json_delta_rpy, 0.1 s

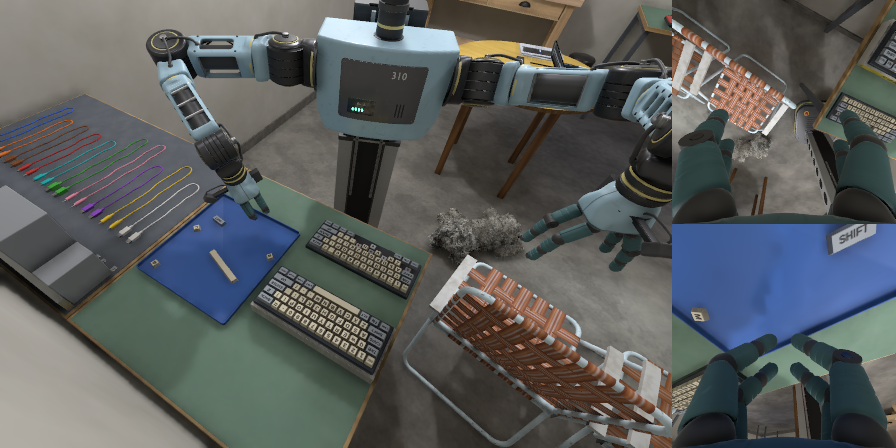R 307 -282 72, -16 21 -96, -80 -60 0, 14, tips 18 -15 131, 19 15 131, -19 15 131, -19 -15 131. L 496 339 298, 0 0 -100, 0 -100 0, 112, tips 19 66 131, 19 -66 131, -19 -66 131, -19 66 131. Base. Camera 834 -35 688, -64 -4 -77, -13 99 6

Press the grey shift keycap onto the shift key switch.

{"right": {"position": {"x": 2.3, "y": -16.0, "z": -0.8}, "rotation": {"roll": 0.0, "pitch": 0.0, "yaw": -9.7}, "grip": 0.13}}
